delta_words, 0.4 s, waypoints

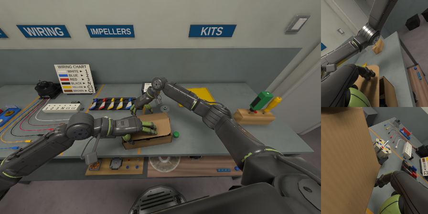R -104 494 416, 0 100 0, -99 0 -13, 96, tips 15 -11 123, 23 95 127, 6 104 125, -10 41 66, -21 39 60. L -75 417 223, 33 94 12, -88 35 -31, 93, tips 15 4 124, 24 -104 125, 7 -104 125, -10 -40 66, -21 -39 59. Base. Head -12 46. Camera 568, 0 72 69, 100 0 0

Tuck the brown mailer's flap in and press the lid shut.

R right 1 down 1 near 1 tipaway 0 close 2t500500500i502496501m500500500l499500500 L left 3 down 13 away 5 tipaway 1 cw 10 tipright 2 close 1t497499500i500500500m500500500r500500500l500500500 B500500500
